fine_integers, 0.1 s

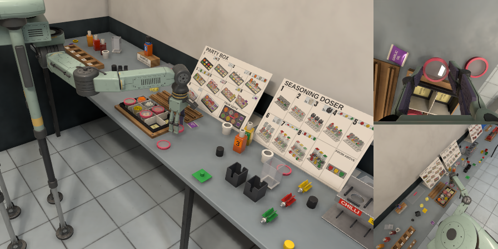R 640 -470 45, 0 0 -100, -85 -53 0, 57. Base. Camera 63 -1466 819, 44 71 -55, 87 -49 7
64040,-47006,4506,-27463,15240,-64,5740,0,0,0

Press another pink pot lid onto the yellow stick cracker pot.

63504,-45764,8636,-27528,15119,11,3949,-4,8,3
